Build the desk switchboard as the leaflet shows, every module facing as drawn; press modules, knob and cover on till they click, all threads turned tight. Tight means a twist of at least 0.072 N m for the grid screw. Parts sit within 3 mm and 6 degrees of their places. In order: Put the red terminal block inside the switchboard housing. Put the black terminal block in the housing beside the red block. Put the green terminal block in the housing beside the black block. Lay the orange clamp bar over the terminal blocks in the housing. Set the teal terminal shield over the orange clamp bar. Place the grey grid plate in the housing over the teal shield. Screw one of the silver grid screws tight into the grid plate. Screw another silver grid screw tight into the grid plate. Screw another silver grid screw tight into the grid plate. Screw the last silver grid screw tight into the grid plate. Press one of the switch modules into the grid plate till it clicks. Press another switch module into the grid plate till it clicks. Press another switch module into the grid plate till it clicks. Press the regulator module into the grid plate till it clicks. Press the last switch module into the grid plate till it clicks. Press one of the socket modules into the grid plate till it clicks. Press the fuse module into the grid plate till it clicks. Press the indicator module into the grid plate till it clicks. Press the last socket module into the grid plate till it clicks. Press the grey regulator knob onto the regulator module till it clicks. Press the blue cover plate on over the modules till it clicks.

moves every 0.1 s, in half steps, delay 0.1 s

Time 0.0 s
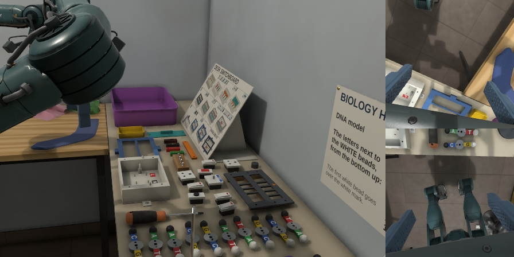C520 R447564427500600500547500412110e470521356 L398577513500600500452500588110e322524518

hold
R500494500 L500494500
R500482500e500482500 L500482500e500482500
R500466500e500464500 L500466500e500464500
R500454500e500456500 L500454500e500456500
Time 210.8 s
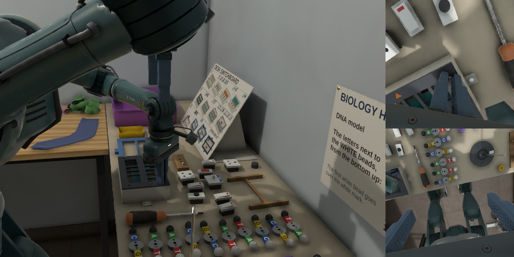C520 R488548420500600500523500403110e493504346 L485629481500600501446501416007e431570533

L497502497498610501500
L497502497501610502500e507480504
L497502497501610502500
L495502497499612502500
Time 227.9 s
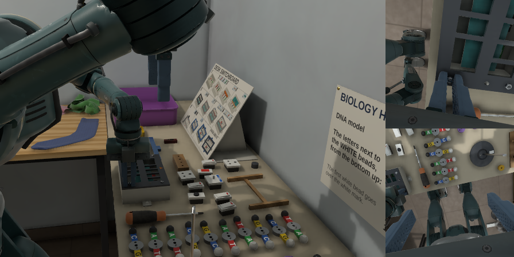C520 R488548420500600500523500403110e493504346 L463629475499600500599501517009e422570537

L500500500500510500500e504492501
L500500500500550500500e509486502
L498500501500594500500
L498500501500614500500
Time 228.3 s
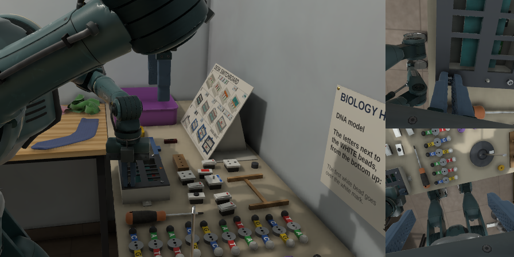C520 R488548420500600500523500403110e493504346 L463629475499600500600501500008e423568538

L498500501500616500500
L500500500500616500500
L500500500500618500500e511480503
L498500501500618500500
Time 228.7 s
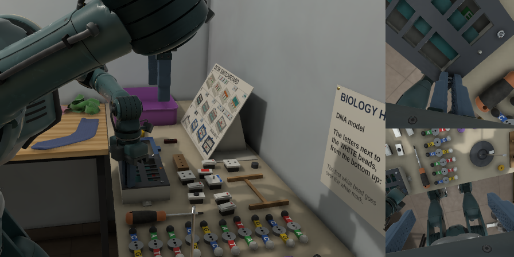C520 R488548420500600500523500403110e493504346 L463629475499600500564501423008e424565538

L498500499500618500500
L498500499498618501500
L498500499498618501500e507482502
L498500499500616500500
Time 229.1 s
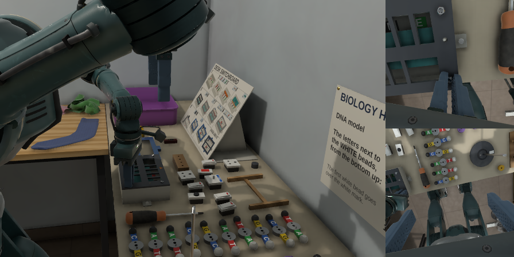C520 R488548420500600500523500403110e493504346 L463629475499600500480500402008e426562539

L498500499501616502500
L498500499499618502500
L498500499498618501500e507480502
L498500499498618501500
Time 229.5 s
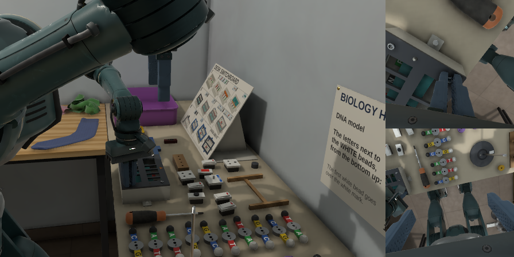C520 R488548420500600500523500403110e493504346 L463629475499600501411499454008e428558539

L498500499501618502500
L498500499501618502500
L498500499499618502500
L496500499499618502500e508482500
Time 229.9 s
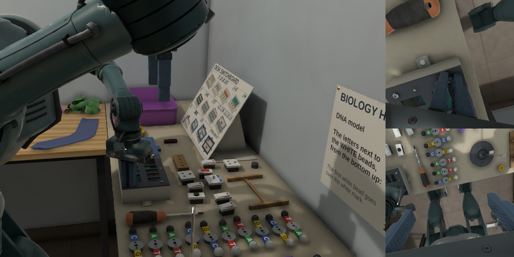C520 R488548420500600500523500403110e493504346 L463629475499600501409499541008e430555539

L496500499498618501500
L496500499499616502500
L496500499501616502500e510482499
L496500499500618500500
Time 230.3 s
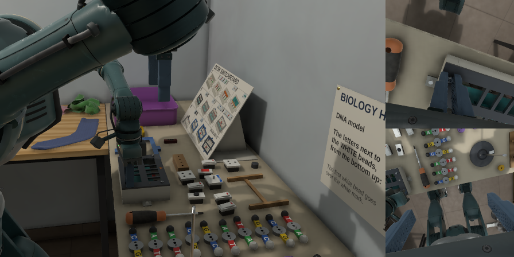C520 R488548420500600500523500403110e493504346 L463629475499600500475500597008e431551539

L496500501501618502500
L496500501501618502500
L496500501501610502500e508480500
L496500501501568502500
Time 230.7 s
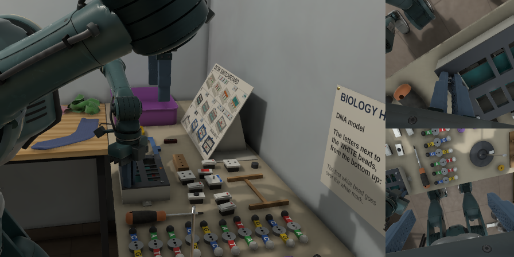C520 R488548420500600500523500403110e493504346 L463629475500600500560500580008e433548538

hold
hold
L496500501501500502500
hold
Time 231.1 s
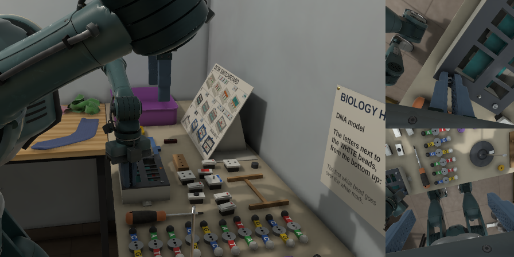C520 R488548420500600500523500403110e493504346 L463629475500600500581500558008e434546538

hold
L496500501501498502510
L496500501501498502507
L498500501
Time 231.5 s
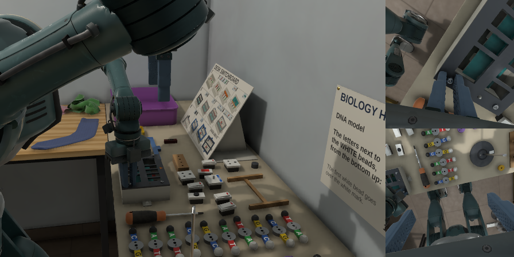C520 R488548420500600500523500403110e493504346 L463629475499600500581500558015e434546538

hold
L500500500500492500500
L500500500500450500500
L500500500500406500500
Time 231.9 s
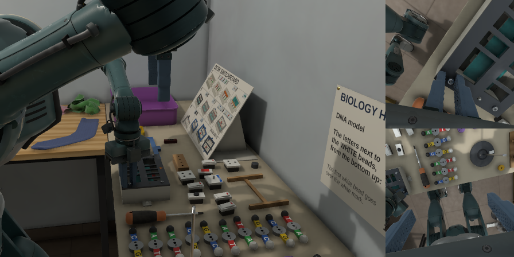C520 R488548420500600500523500403110e493504346 L463629475499600500577500564015e434546538

L502500499500386500500
L502500499502384499500e495510504
L500500500502384499500
L500500500502382499500
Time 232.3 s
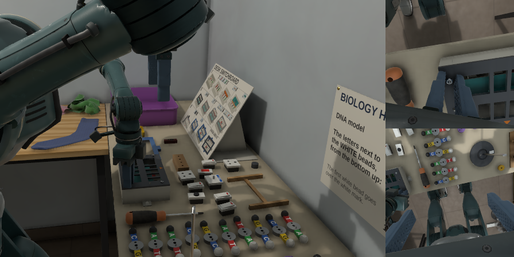C520 R488548420500600500523500403110e493504346 L463629475499600501502499600015e432550538

L500500500500382500500
L500500500500382500500
L500500500502382499500e494512502
L500500500502384499500
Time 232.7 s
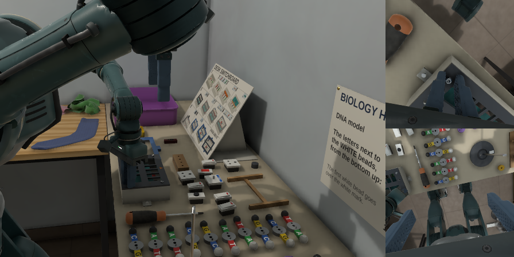C520 R488548420500600500523500403110e493504346 L463629475499600500423499564015e430554539

L499500498500384500500
L500500500499382498500
L500500500502382499500
L500500500502382499500e496510499
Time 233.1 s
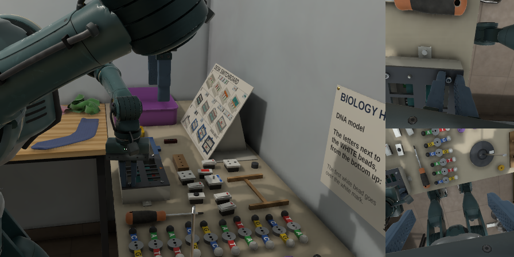C520 R488548420500600500523500403110e493504346 L463629475499600500402499480015e428557539

L502500499500384500500
L502500499500384500500
L500500500500382500500
L500500500502382499500
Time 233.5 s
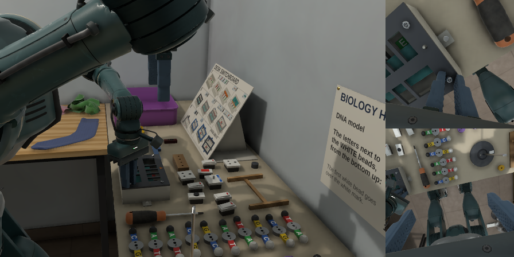C520 R488548420500600500523500403110e493504346 L463629475499600500454499411015e427560539

L500500500502382499500e496512499
L502500499500382500500
L500500500500384500500
L500500500502384499500
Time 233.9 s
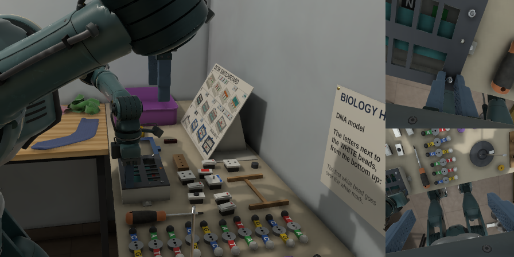C520 R488548420500600500523500403110e493504346 L463629475499600500541500409015e425563539

L500500500502382499500e495514497
L499500498500382500500
L500500500500382500500
L500500500500392500500
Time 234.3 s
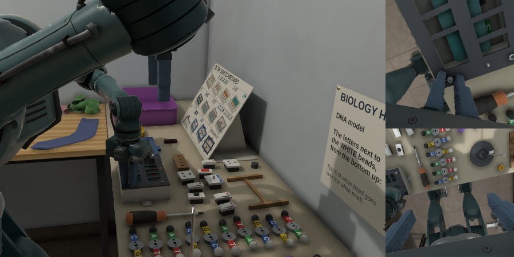C520 R488548420500600500523500403110e493504346 L463629475499600500597501475015e423567538

L500500500500432500500
hold
hold
hold
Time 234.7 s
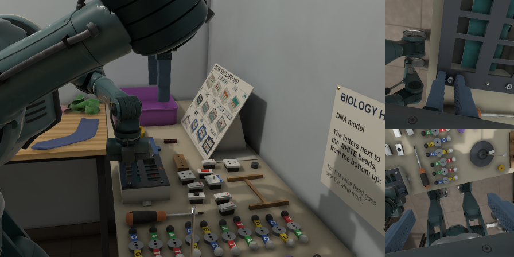C520 R488548420500600500523500403110e493504346 L463629475499600500599501517015e422570537

L500500500500500500485
hold
hold
hold
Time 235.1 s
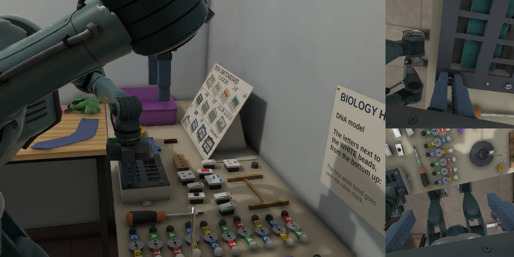C520 R488548420500600500523500403110e493504346 L463629475500600500599500517008e422570537

L499500498500528500500e506490500
L499500498500574500500
L499500498500606500500
L498500499500616500500
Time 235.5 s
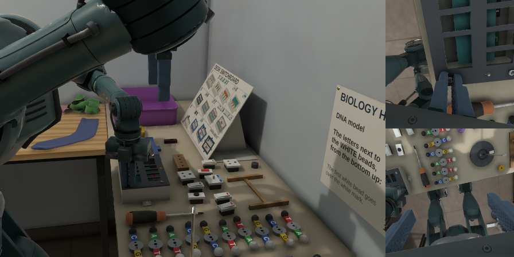C520 R488548420500600500523500403110e493504346 L463629475500600500598500480008e423568538

L498500499498618501500
L498502499499618502500e511480503
L498502499500618500500
L498502499500618500500
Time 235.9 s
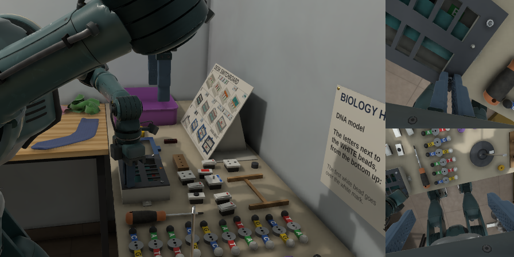C520 R488548420500600500523500403110e493504346 L463629475499600500546501411008e425564538

L498502499498618501500
L498502499499618502500
L498502499501618502500e513482501
L498502499500618500500
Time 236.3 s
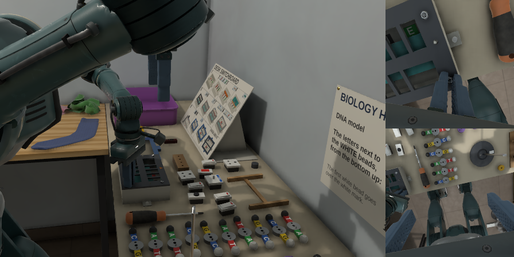C520 R488548420500600500523500403110e493504346 L463629475499600500459500409008e426562539

L498502499498618501500
L498502499499618502500
L498502499499618502500e510484499
L498502499498618501500
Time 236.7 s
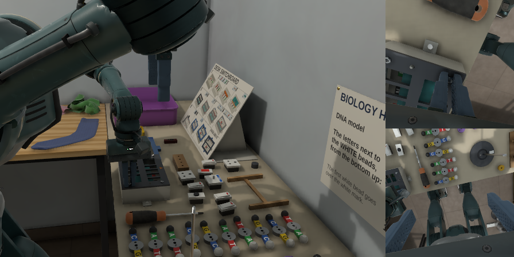C520 R488548420500600500523500403110e493504346 L463629475499600501403499476008e428558539

L498502499498618501500
L498502499501618502500e511482501
L496502499501618502500
L496502499499616502500
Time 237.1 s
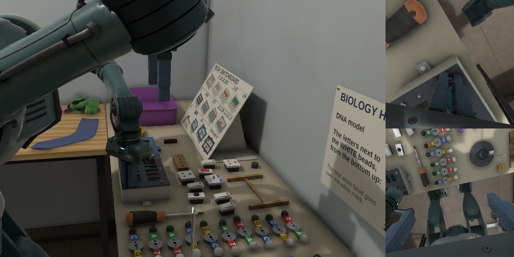C520 R488548420500600500523500403110e493504346 L463629475500600501421499561008e430554539

L496502499499616502500
L496502499499618502500e510480499
L496502499499618502500
L496502501501618502500
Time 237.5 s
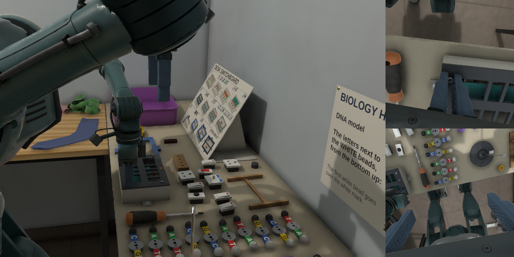C520 R488548420500600500523500403110e493504346 L463629475500600500498500600008e432551539

L496502501500618500500
L496502501498618501500e508478498
L496502501501590502500
L496502501501542502500
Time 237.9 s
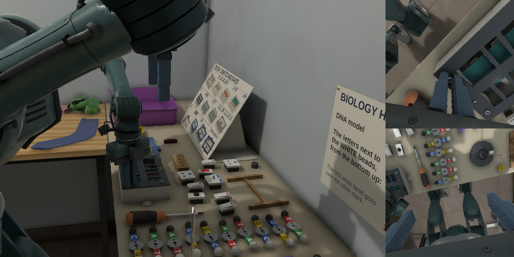C520 R488548420500600500523500403110e493504346 L463629475500600500575500566008e433547538

L496502501501510502500
hold
hold
L496502501501500502510
L496502501501500502507
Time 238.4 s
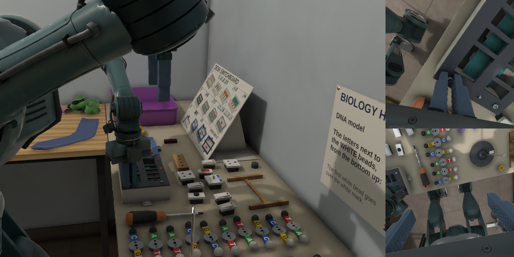C520 R488548420500600500523500403110e493504346 L463629475500600500582500558008e434546538

hold
L501502502500498500500
L500502500500472500500
L500502500500424500500
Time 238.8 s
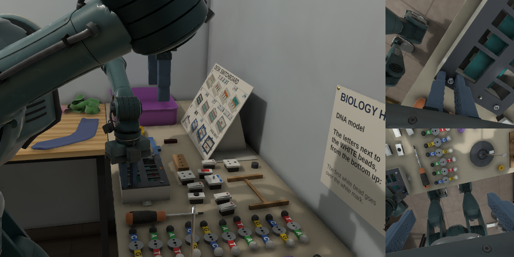C520 R488548420500600500523500403110e493504346 L463629475499600500582501557015e434546538

L501502502502392499500
L501502502502382499500
L501500502500382500500
L502502501500382500500e492512502
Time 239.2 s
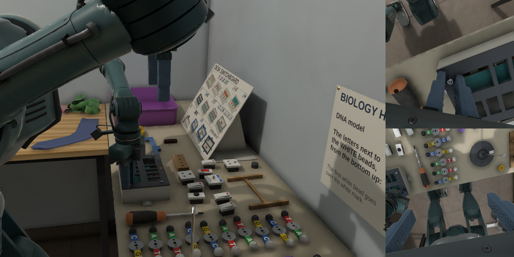C520 R488548420500600500523500403110e493504346 L463629475499600501524500597015e432549538

L500502500500382500500
L502500499502384499500
L500500500500384500500
L500502500500382500500
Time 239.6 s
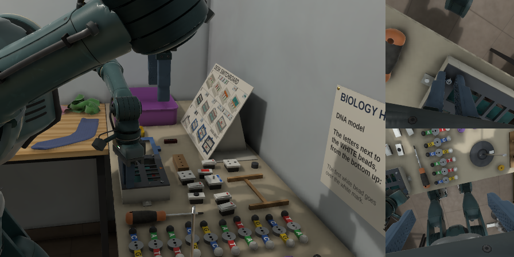C520 R488548420500600500523500403110e493504346 L463629475499600501440499580015e431553539

L500500500500382500500e495514497
L502500499502382499500
L502500499502382499500
L500500500500384500500
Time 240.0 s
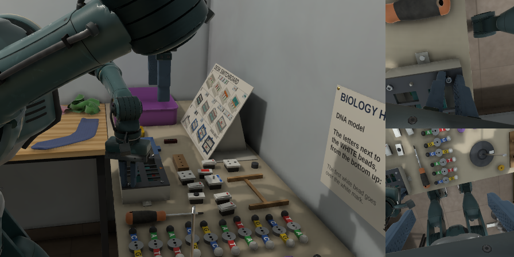C520 R488548420500600500523500403110e493504346 L463629475499600501400499502015e429556539

L500500500500384500500e494510500
L500500500500382500500
L500500500500382500500
L500502500502382499500
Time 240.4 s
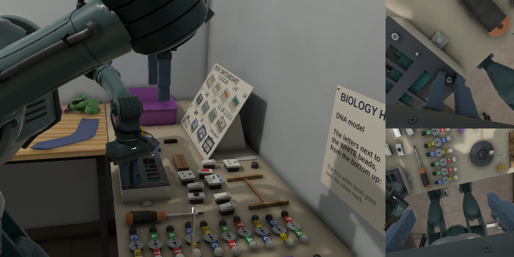C520 R488548420500600500523500403110e493504346 L463629475499600500436499423015e427559539

L499500498502382499500
L499500498500384500500e495512497
L500500500500384500500
L502500501500382500500
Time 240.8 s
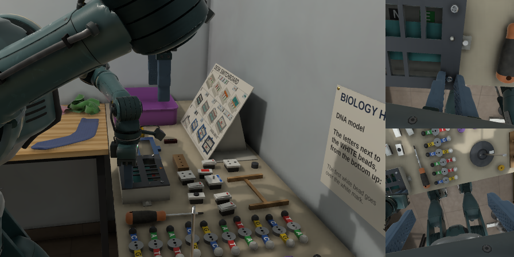C520 R488548420500600500523500403110e493504346 L463629475499600500520500402015e425563538

L500500500500382500500
L500500500502382499500e495514497
L500500500502382499500
L502500499500384500500
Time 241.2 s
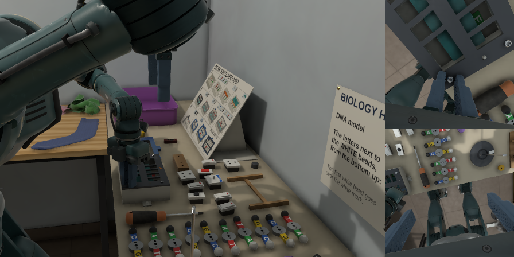C520 R488548420500600500523500403110e493504346 L463629475499600500589501455015e423567538

L499502498500410500500
L500500500500456500500
L500500500
hold
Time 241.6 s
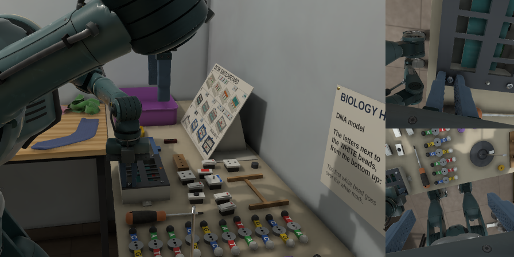C520 R488548420500600500523500403110e493504346 L463629475500600500599500516015e422570537

hold
L500500500500500500485
hold
hold
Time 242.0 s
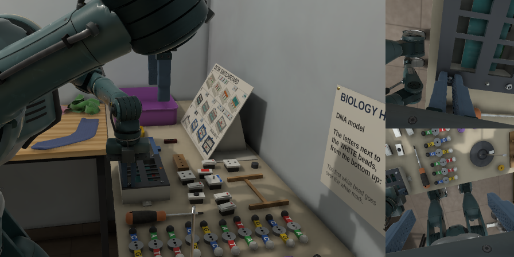C520 R488548420500600500523500403110e493504346 L463630475500600500599500517009e422570537

hold
L500500500501528502500
L498500501501576502500e509484504
L498500501500606500500
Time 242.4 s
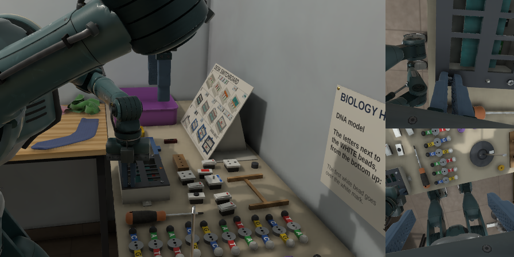C520 R488548420500600500523500403110e493504346 L463630475499600500600501500008e422569537

L498500501500616500500
L500500500500618500500
L500500500498618501500e509480504
L500500500498616501500
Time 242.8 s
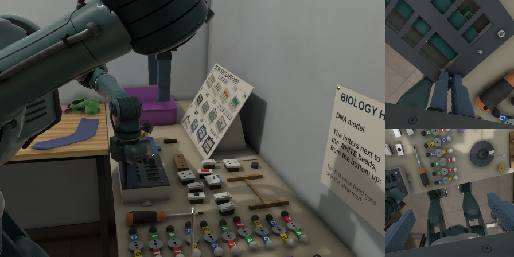C520 R488548420500600500523500403110e493504346 L463630475499600500564501423008e424566538

L498500501500616500500
L498500501500618500500
L498500499500618500500e509482502
L498500499498618501500
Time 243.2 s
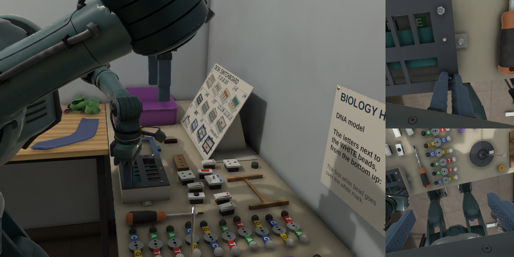C520 R488548420500600500523500403110e493504346 L463629475499600500480500402008e426562539

L498500499499618502500
L498500499501618502500
L498500499499618502500e512482499
L498500499499618502500
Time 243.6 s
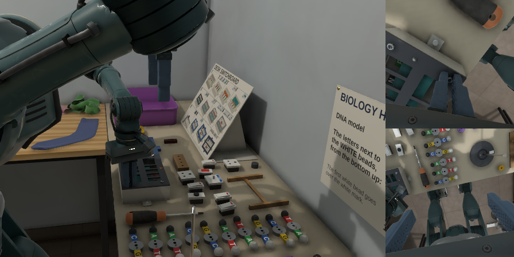C520 R488548420500600500523500403110e493504346 L463629475499600501411500455008e428559539

L498500499498618501500
L498500499498618501500
L498500499501618502500e511482501
L496500499501618502500
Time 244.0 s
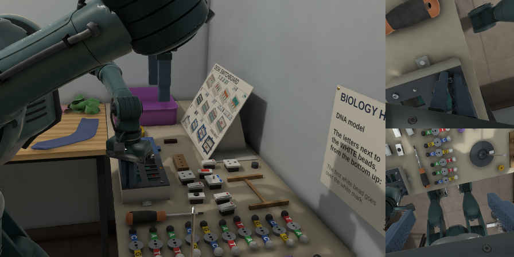C520 R488548420500600500523500403110e493504346 L463629475500600500409499541008e429555539

L496500499499618502500
L496502499499618502500e512480497
L496502499501618502500
L496502499501616502500
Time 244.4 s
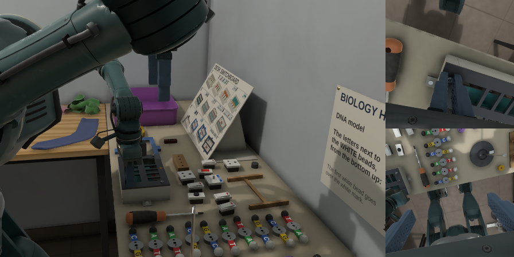C520 R488548420500600500523500403110e493504346 L463629475500600500476500597008e431551539

L496502499501616502500
L496502501501618502500
L494502502501618502500
L494502502501592502500e508484498
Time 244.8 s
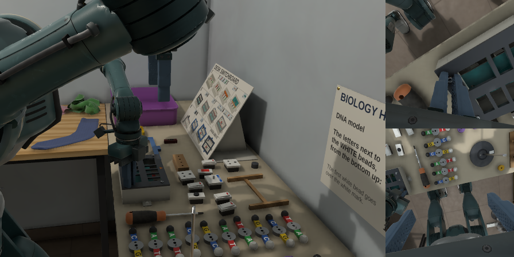C520 R488548420500600500523500403110e493504346 L463629475500600500560500580008e433548538

L496502501501544502500
hold
hold
L496502501501500502510
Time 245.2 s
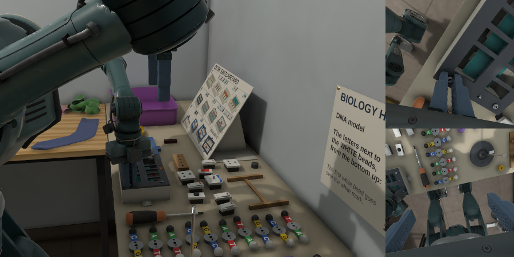C520 R488548420500600500523500403110e493504346 L463629475500600500582500558008e434546538

L494502502501500502507
hold
hold
L501502502500490500500
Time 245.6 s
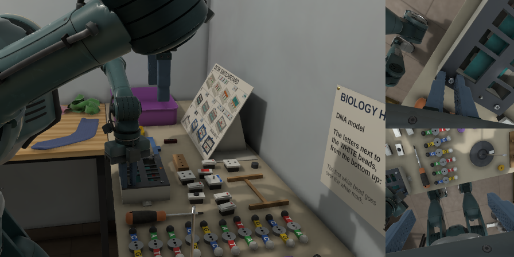C520 R488548420500600500523500403110e493504346 L463629475499600500582500557015e434546538

L501502502500448500500
L501502502502404501500
L501502502502384501500
L501502502500382500500e492512502
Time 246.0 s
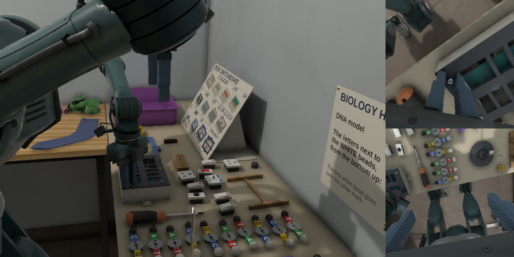C520 R488548420500600500523500403110e493504346 L463629475499600501546500589015e433548538

L502502501500382500500
L504502499502382499500
L502502499502382499500
L500502500500382500500
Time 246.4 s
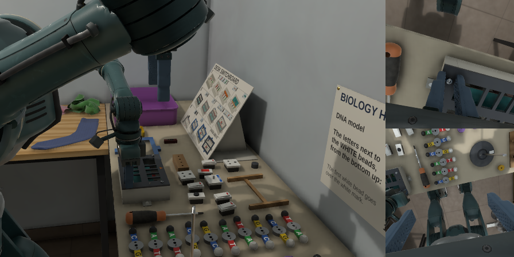C520 R488548420500600500523500403110e493504346 L463629475499600501459499591015e432551539

L501502502500382500500
L501502502502382499500e492512502
L501502502502382499500
L500500500502382499500
